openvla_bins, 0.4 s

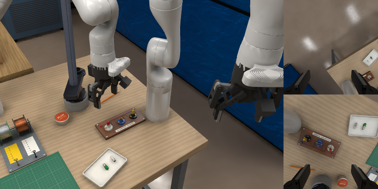R -121 11 911, -3 77 63, -52 53 -67, 85. L 218 48 605, -2 77 64, -100 0 -2, 85. Camera 748, 2 -77 -64

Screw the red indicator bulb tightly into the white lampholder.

done
